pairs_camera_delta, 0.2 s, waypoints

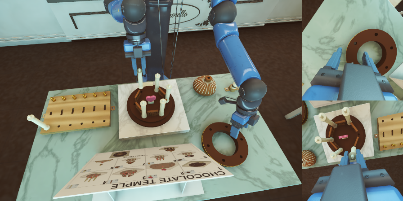R -48 -123 601, 3 75 66, -99 11 -8, 24. L 383 127 627, 20 73 65, -79 51 -33, 66. Base. Camera 635, 1 -53 -85

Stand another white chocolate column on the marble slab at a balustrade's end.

R: position x=+0 y=+1 z=+2 grip=-5 | L: position x=+0 y=+0 z=+0 | base forward=+0 left=+0 turn_left=+0.0
